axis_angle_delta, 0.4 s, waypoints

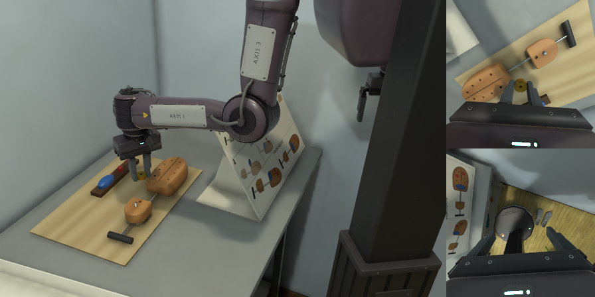R 274 -153 220, 0 -1 -100, -17 -99 1, 110. L 257 501 93, 1 0 -100, -43 90 0, 26. Camera -671 420 734, 84 -12 -52, -13 -99 2

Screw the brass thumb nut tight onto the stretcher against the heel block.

right position: 0.0 0.0 0.0; rotation: 0.03 -0.04 -1.00 0.6
left position: -6.2 0.9 -0.3; rotation: -0.01 0.00 1.00 44.4; gripper: 1.2
